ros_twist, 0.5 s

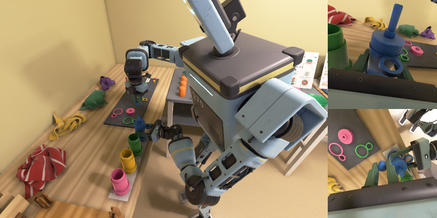R 341 -264 199, 0 0 -100, -66 75 0, 19. L 357 -187 72, 78 -60 -17, -61 -79 -1, 57. Base. Camera 445 464 718, -26 -75 -61, -95 32 1

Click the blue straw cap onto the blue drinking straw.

right_twist: {linear: {x: 0.027, y: 0.139, z: 0.015}, angular: {x: 0.00, y: 0.00, z: 0.00}}
right_gripper: {position: 0.009}
left_twist: {linear: {x: 0.000, y: 0.000, z: 0.000}, angular: {x: 0.00, y: 0.00, z: 0.00}}
left_gripper: {position: 0.048}
cmd_vel: {linear: {x: 0.000, y: 0.000}, angular: {z: 0.000}}
